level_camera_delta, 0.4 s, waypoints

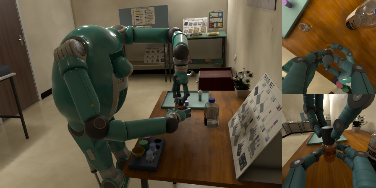R 155 505 1126, 33 16 93, 94 1 -33, 30, tips 0 -23 146, 12 24 147, -12 24 146. L 160 451 1129, -2 100 2, 44 3 -90, 17, tips 0 18 145, 12 -17 146, -12 -17 146. Base. Camera 587, -3 34 94, 100 8 0

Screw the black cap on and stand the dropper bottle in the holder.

R499500497500499499511t500492500i500507500m500507500 L500500500500517499485t500473487i500521491m500525488 B500500500
